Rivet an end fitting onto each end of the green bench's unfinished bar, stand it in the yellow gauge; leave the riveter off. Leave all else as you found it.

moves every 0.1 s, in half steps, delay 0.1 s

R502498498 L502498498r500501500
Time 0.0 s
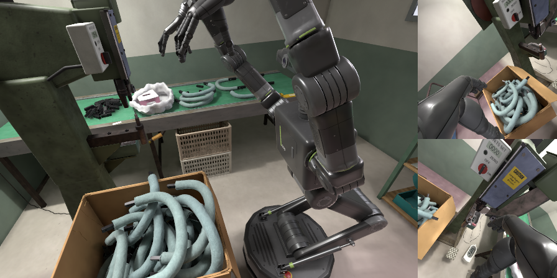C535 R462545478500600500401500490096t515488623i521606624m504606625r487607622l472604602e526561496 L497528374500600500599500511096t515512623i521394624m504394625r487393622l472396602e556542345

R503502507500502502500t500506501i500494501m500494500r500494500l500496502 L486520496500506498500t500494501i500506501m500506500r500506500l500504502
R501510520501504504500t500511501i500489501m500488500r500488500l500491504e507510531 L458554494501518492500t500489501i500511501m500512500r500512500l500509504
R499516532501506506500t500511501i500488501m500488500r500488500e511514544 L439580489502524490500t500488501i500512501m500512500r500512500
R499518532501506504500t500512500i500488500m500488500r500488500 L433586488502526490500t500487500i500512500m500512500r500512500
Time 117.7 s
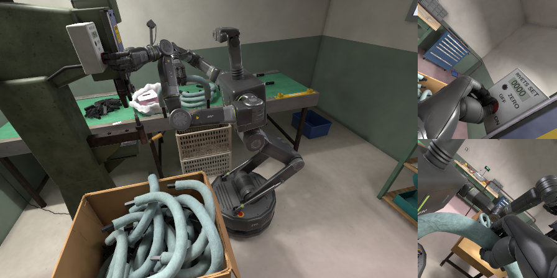C535 R459595523511594467529465411013t515533623i521560625m504560624r488562621l472564610e471588624 L406538440402500479480511597005t515457623i520437625m504437625r488442621l472440610e464607434

L503496496394502478500
L502494498390502477500i500512496m500503499e551514376
L502492498388502477500
L502492498386502476500t503481492i500509497e578484376
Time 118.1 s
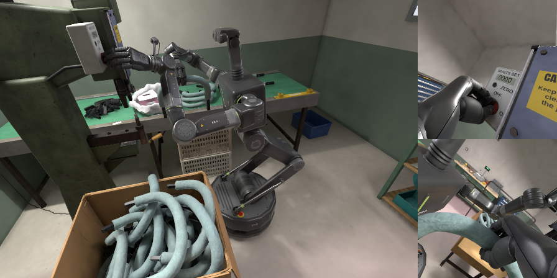C535 R459595522511594467529465411013t515533623i521560625m504560624r488562621l472564610e471588624 L406539439402500480486571569005t514459623i520439625m504439624r488442622l472440610e473611410

L504492501388502477500t504481492i500507498m501501499r500502499e587470382
L504492499396502480500t503485495i500505499m500501500e588458400
Ri500493498 L504490499431502487500t501495498i500501499r500501500e560468440
L504490501t501500500i500498500m499500500r500499500e526484478
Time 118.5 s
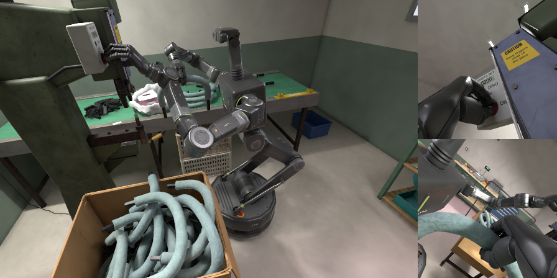C535 R459595522511594467529466411013t515533623i521560625m504560624r488562621l472564610e471588624 L407539439402501480500600502006t513461624i521440625m504439625r488443621l472440610e488605391

Lt500500499i500497500m500498500r500497500l500498500
Lt500499499i500496501m500497500r500496500l500497500
Lt501499499i500497500m500496500r500497500l500496500
Lt501504499i500494500m500494500r500493500l500493500
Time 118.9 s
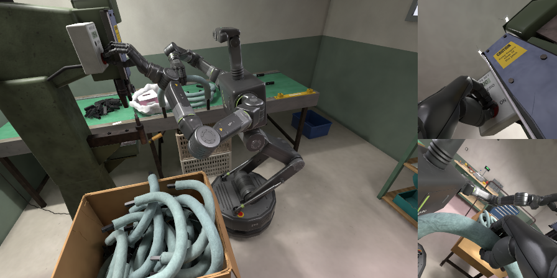C535 R459595522511594467529466411012t515533623i521560625m504560624r488562621l472564610e471588624 L407538439402500480501600497014t513465624i521437625m504437624r488439621l472437610e489605390

Lt502508500l500493500
Lt502509500i500497501m500498501r500495500l500496500
Lt501505501i500501501
L506498501t501504500i500498500m500498500r500496500l501497500
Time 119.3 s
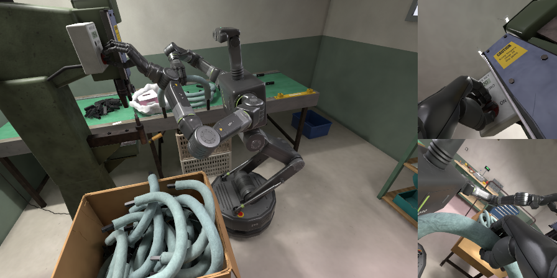C535 R459595522511594467529466411012t515533623i521560625m504560624r488562621l472564610e471588624 L407538439402500480501600497026t515473624i521432625m504432625r488433621l472431610e489604390

L526498504i500498500
L551498510t500502500
L581498514e523490481
L593498516e525486480
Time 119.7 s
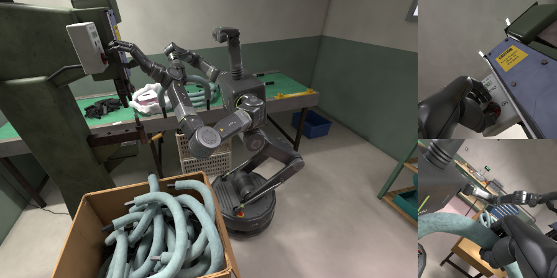C535 R459595522511594467529466411012t515533623i521560625m504560624r488562621l472564610e471588624 L413538441402500480501600497031t515476624i521430625m504430625r488430621l473428610e492604388

L567496512
hold
hold
hold
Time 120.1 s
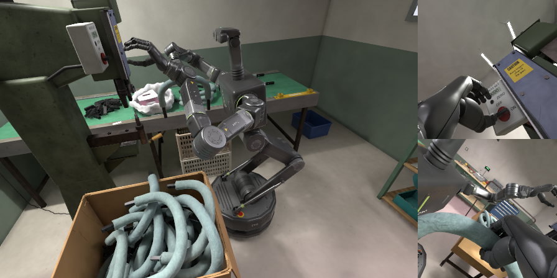C535 R459595522511594467529466411012t515533623i521560625m504560624r488562621l472564610e471589623 L424538443402500480501600497031t515476624i521430625m504430625r488429621l473428610e493602386

hold
hold
hold
L504498499
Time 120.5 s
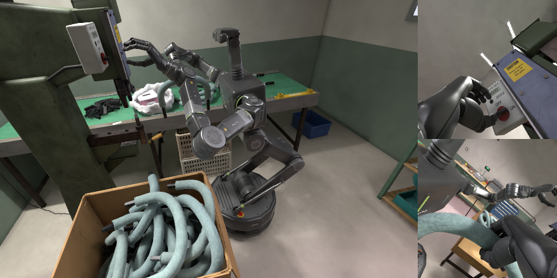C535 R459595522511594467529466411012t515533623i521560625m504560624r488562621l472564610e471589623 L424538443402500480501600497031t515476624i521430625m504430625r488429621l473428610e493602386

hold
hold
hold
Rt501508498i499494498
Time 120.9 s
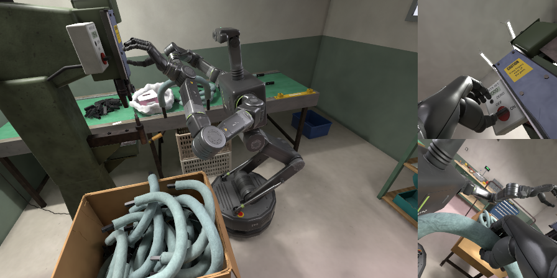C535 R459595522511594467529466411012t515533623i521560625m504560624r488562621l472564610e471589623 L424538443402500480501600497031t515476624i521430625m504430625r488429621l473428610e494602386

hold
hold
hold
hold
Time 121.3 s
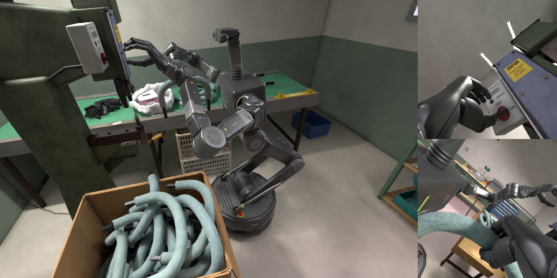C535 R459595522511594467529466411012t516532623i520560624m504560624r488562621l472564610e471589623 L424538443402500480501600497031t515476624i521430625m504430625r488429621l473428610e494602386

hold
hold
hold
hold
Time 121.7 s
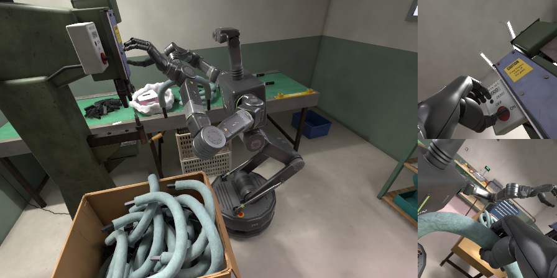C535 R459595522511594467529466411012t516532623i520560624m504560624r488562621l472564610e471589623 L424538443402500480501600497031t515476624i521430625m504430625r488429621l473428610e494602386

hold
hold
hold
hold
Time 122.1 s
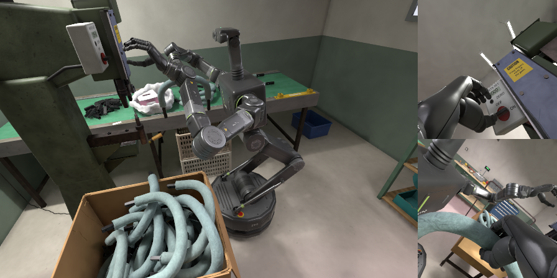C535 R459595522511594467529466411012t516532623i520560624m504560624r488562621l472564610e471589623 L424538443402500480501600497031t515476624i521430625m504430625r488429621l473428610e494602386

hold
hold
Rt499508498
hold
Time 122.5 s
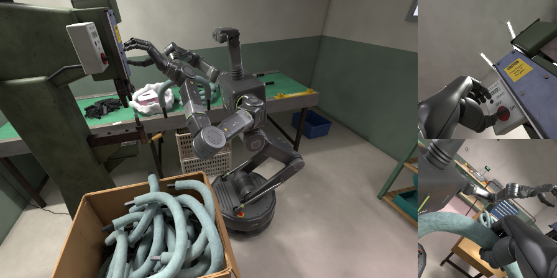C535 R459595522511594467529466411012t516532623i520560624m504560624r488562621l472564610e471589623 L424538443402500480501600497031t515476624i521430625m504430625r488429621l473428610e494602386

hold
hold
hold
hold
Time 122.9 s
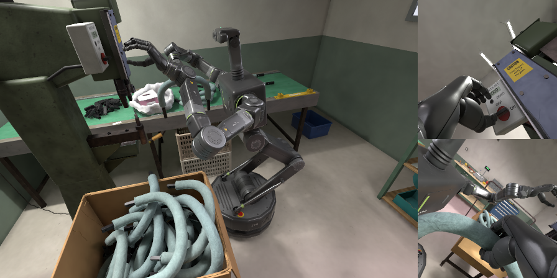C535 R459595522511594467529466411012t515532623i520559624m504560624r488562621l472564610e471589623 L424538443402500480501600497031t515476624i521430625m504430625r488429621l473428610e494602386

hold
hold
hold
hold
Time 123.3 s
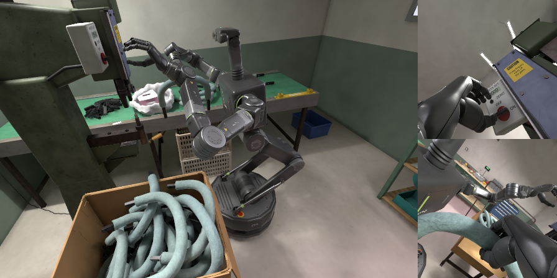C535 R459595522511594467529466411012t515532623i520559624m504560624r488562621l472564610e471589623 L424538443402500480501600497031t515476624i521430625m504430625r488429621l473428610e494602386

hold
hold
hold
hold
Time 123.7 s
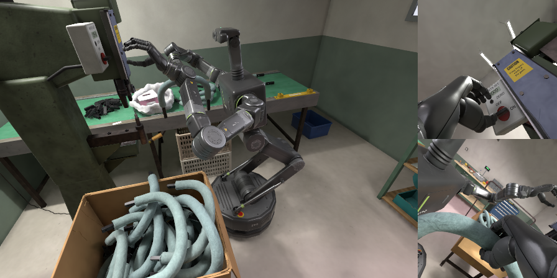C535 R459595522511594467529466411012t515532623i520559624m504560624r488562621l472564610e471589623 L424538443402500480501600497031t515476624i521430625m504430625r488429621l473428610e494602386

hold
hold
hold
hold
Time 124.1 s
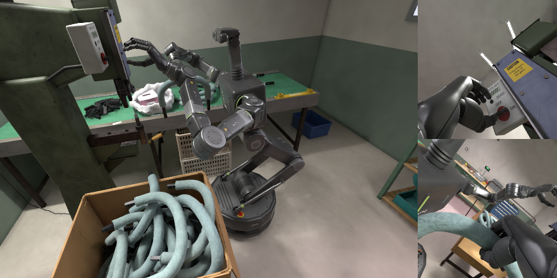C535 R459595522511594467529466411012t515532623i520559624m504560624r488562621l472564610e471589623 L424538443402500480501600497031t515476624i521430625m504430625r488429621l473428610e494602386

hold
hold
R504496501498500500500 L513538508516512490500t500504500i500496500m500496501r500496500l500496500
R506496503494500499500 L522580516531526481500t500509500i500490500m500490501r500491500l500490500e514540488
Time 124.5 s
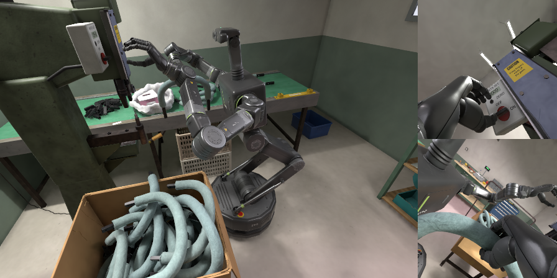C535 R459595522511594467529465411012t515532623i520559624m504560624r488562621l472564610e471589624 L424541444401503483503600501033t515477624i521429625m504429625r488429621l473427610e494604386

R507498505492500499500 L528602518538532476500t500510500i500490500m500490500r500491500l500490500e521552485
R507496505490500498500 L528602518540532474500r500494500e525552484
R505496505490500498500 L523602522540532474500
R503496505492500499500 L516600525540532474500
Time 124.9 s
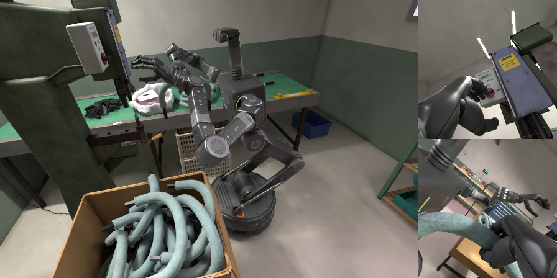C535 R460595523512591461529459413012t515532623i520559624m504560624r488562621l472564610e473591626 L429560448402520506521595523052t515486624i521420625m504420625r488420621l473417610e498615383

R505498505492500499500 L512600528538534474500
R505498505492500499500 L510596530538532474500e531556493
R507498505492500499500 L507596531538532474500e535554493
R507496505490500498500 L505596533540532474500e539558496
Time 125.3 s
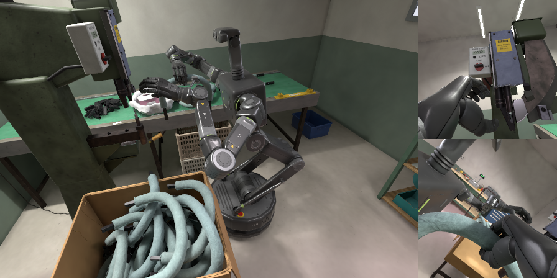C535 R460595524513588455528453416012t515532623i520559624m504560624r488562621l472564610e475594628 L431584456414533539548577541053t515487624i521420625m504419625r488420621l473417610e505628382

R505496505490500498500i500495499l499498500 L503598533540532474500
R505496505492500499500 L503598533540532474500
R505498505492500499500 L503600535538534474500
R506498503492500499500l501497499 L502598537538534474500e548556505
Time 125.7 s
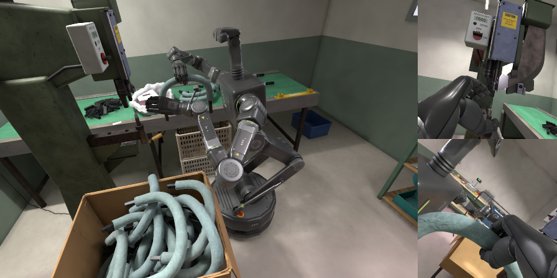C535 R461594525514585449528448419013t515532623i521560625m504560624r488562621l471564610e478596630 L432605465433532567571553546053t515487624i521420625m504419625r488420621l473417610e514641382

R505498505492500499500 L499596548538530476500e532556517
R505496505492500499500 L495590560536528477500
R504496503494500499500 L490586575534528479500
L489582585532526479500
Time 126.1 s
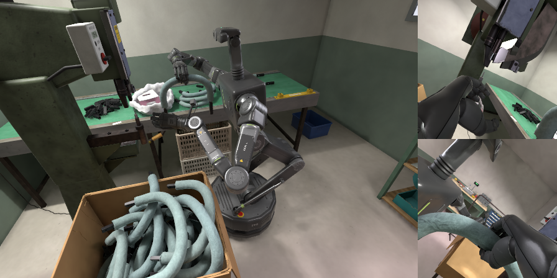C535 R462594525514582445527443422013t515532623i521560625m504560624r488562621l471563609e480598631 L432624477454522586587528539053t515487624i521420625m504419625r488420621l473417610e518654388

R502498500 L486580589531524481500
L486580589531524481500
L486580589531526481500e481546558
L489574583529524480500
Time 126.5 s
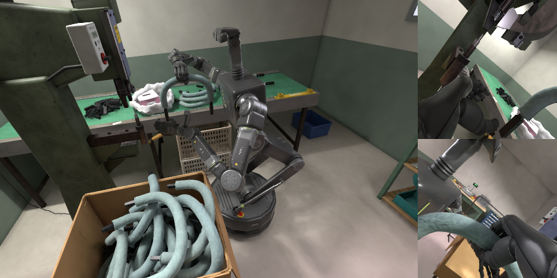C535 R462594526514582444527443423013t515532623i521560625m504560624r488562621l471563609e480598632 L430640497473506596596507527053t515487624i521420625m504419625r488420621l473417610e515667402

L494546552518514489500
L499516518
hold
L503498496498500500500
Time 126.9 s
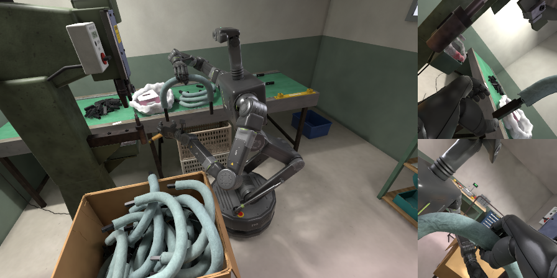C535 R462594526514582444527443423013t515532623i521560625m504560624r488562621l471563609e480598632 L429646504479499598598500521053t515487624i521420625m504419625r488420621l473417610e513670407

hold
hold
hold
hold
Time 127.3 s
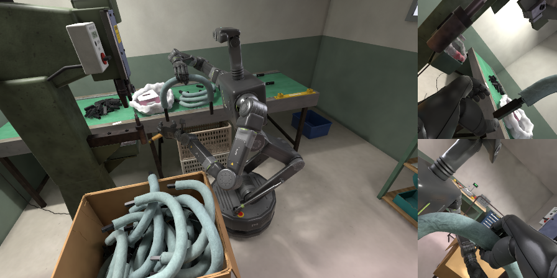C535 R462594526514582444527443423013t515532623i521560625m504560624r488562621l471563609e480598632 L429646504479500598598500521053t515487624i521420625m504419625r488420621l473417610e513669406

hold
hold
L498496528502502500500t500497500i500503500m500503500r500502500l500501500
L493494556502504500500t501492499m501502500r500504500l500504499
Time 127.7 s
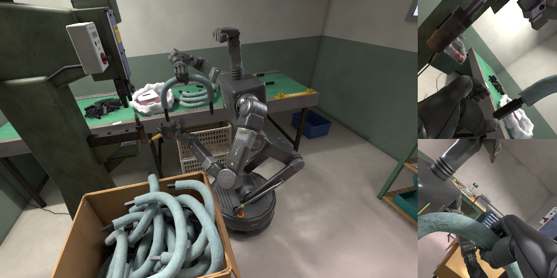C535 R462594526514582445527443423013t515532623i521560625m504560624r488562621l471563609e480598632 L429646505480500598598500520052t515486624i521420625m504420625r488420621l473417610e512670408

L492494566502506500500t500497500i500502500r500502500l500500499
L491496555500504500500t500493500i500504500m500502500r500502500l500502500
Rt498508498i500494498l501499500 L493496543t501481496i500511498m500506499
L497496534t500498500i500502500m500501500
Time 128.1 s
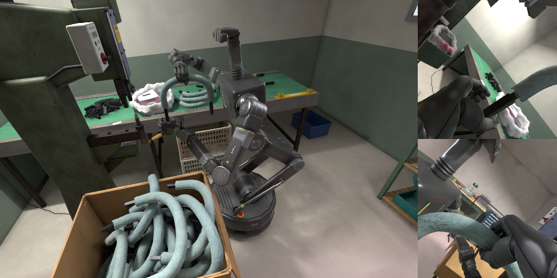C535 R462594526514582444527443423013t515532623i521560625m504560624r488562621l471563609e480598632 L427645518483499599599500517036t515476624i521427625m504424625r488423621l473420609e506673418

L498498526t500507501i500497501m500500501
L499498522t499512502
L500498514
hold
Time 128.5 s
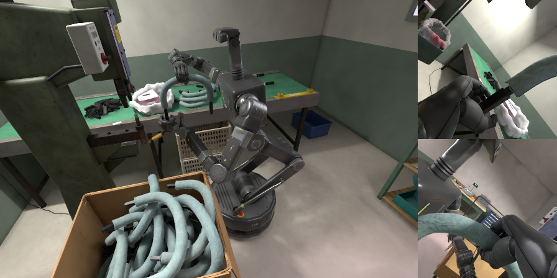C535 R462594526514582445527443423013t514532623i521559624m504560624r488562621l471564610e480598632 L426645522483499598598500517043t515481624i521424626m504424626r488423621l473421610e505674423

hold
Lt500496500i500504500m500504500r500503500l500501500
Lt500494500i500507500m500506500r500505500l500503500
Rt500508498 Li500507500m500506500l500503500
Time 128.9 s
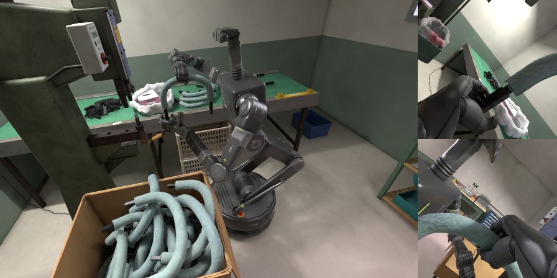C535 R462594526514582445527443423013t514532623i521559624m504560624r488562621l471564610e480598632 L426645523483499598598500517040t515480624i521426626m504426626r488425621l473421610e505674423

Lt500495500i500507500m500506500r500505500l500503500
Lt500496500i500507500m500506500r500505500l500504500
Lt500496500i500507500m500506500
Lt500496500i500508499m500506499r500505500l500504500
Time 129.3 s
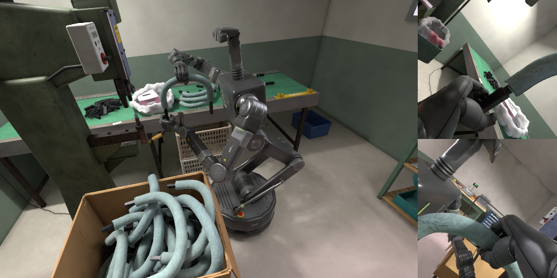C535 R462594526514582445527443423013t514532623i521559624m504560624r488562621l471564610e480598632 L426645523483499598598500517025t515474625i521435626m504434626r488431621l473426610e505674423

Lt500495500i500508499m500506499r500504500l500504500
Lt500495500i500503500m500506500r500504500l500504500
Lt500500499i500501499m500505500r500505500l500505500
Lt501491497i500507498m500502499r500507500l500507500
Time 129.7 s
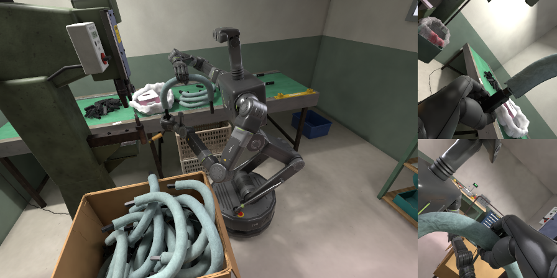C535 R462594526514582445527443423013t515532623i521559624m504560624r488562621l472564610e480598632 L426646523483499598598500517018t515472625i521439626m504440626r488437621l473432610e505674423

Rt501509498 Lt503473490i499516494m500505496r500509500l500511500
Lt505458480i499523490m500509494l500510500
Lt506454476i499526488m501512494r501506497
Lm501511495r501509496
